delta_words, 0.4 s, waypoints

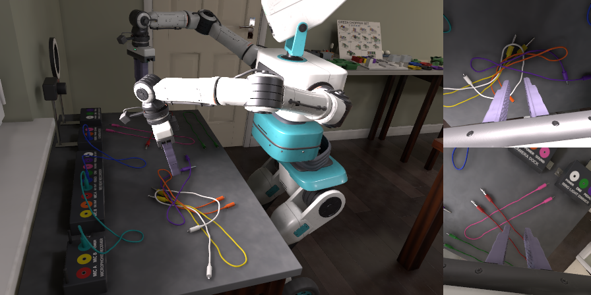R -283 447 1287, 0 100 0, -69 0 73, 30. L -92 537 845, 27 96 8, -28 0 96, 30. Base. Camera 1370, 4 47 88, 100 -9 0

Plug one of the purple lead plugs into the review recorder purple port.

R right 0 tipaway 0 L right 15 down 32 away 146 tipaway 7 ccw 13 tipright 16 B500500500
